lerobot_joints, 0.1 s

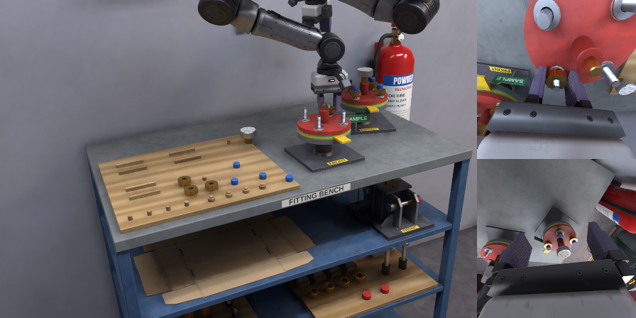R joints 8 22 -22 112 15 -108 0, 417 -243 292, 10 -13 -99, 43 -89 16, 94. L joints 45 -9 -124 83 44 -68 -86, 176 -119 132, 0 0 -100, 37 93 0, 34. Torso joints 716. Base. Camera -942 685 609, 83 -37 -42, -44 -90 -6
{"right_j1.pos": 8.2, "right_j2.pos": 22.3, "right_j3.pos": -22.3, "right_j4.pos": 112.0, "right_j5.pos": 15.4, "right_j6.pos": -108.0, "right_j7.pos": 0.4, "right_grip.pos": 100, "left_j1.pos": 44.5, "left_j2.pos": -8.7, "left_j3.pos": -124.0, "left_j4.pos": 83.3, "left_j5.pos": 44.2, "left_j6.pos": -67.6, "left_j7.pos": -86.1, "left_grip.pos": 36, "t1.pos": 715.9, "forward.pos": 0.0, "left.pos": 0.0, "turn_left.pos": 0.0}

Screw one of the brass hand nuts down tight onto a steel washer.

{"right_j1.pos": 8.2, "right_j2.pos": 22.3, "right_j3.pos": -22.3, "right_j4.pos": 112.0, "right_j5.pos": 15.4, "right_j6.pos": -108.0, "right_j7.pos": 0.4, "right_grip.pos": 100, "left_j1.pos": 44.5, "left_j2.pos": -8.7, "left_j3.pos": -124.1, "left_j4.pos": 83.2, "left_j5.pos": 44.2, "left_j6.pos": -67.6, "left_j7.pos": -86.3, "left_grip.pos": 50, "t1.pos": 715.9, "forward.pos": 0.0, "left.pos": -0.1, "turn_left.pos": 0.0}
